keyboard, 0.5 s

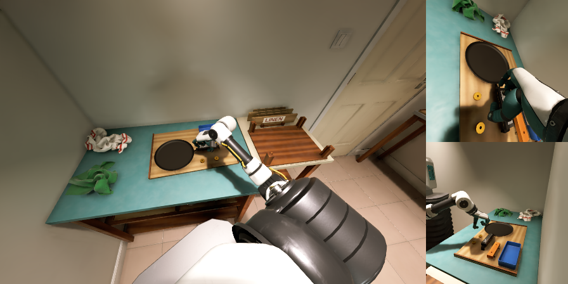R -47 597 490, -2 100 0, -92 -2 38, 27, tips 16 18 107, 16 75 108, 6 43 74, -10 40 66, -21 39 59. Base. Head -38 47. Camera 1493, 0 74 67, 100 -1 0

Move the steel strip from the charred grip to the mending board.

> d7 w21 k2 e18 j3 x9 thumb 1 1 0 index 1 -6 -1 middle 0 0 -2
